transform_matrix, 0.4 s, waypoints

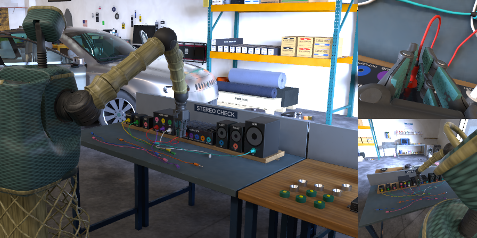R 803 -278 66, 0 0 -100, 20 98 0, 11. Camera -1291 -1556 711, 83 51 -22, 53 -85 1
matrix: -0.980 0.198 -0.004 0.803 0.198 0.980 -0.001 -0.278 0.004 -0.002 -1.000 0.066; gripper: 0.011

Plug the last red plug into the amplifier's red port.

matrix: -0.980 0.197 -0.002 0.813 0.197 0.980 -0.001 -0.280 0.002 -0.001 -1.000 0.066; gripper: 0.000
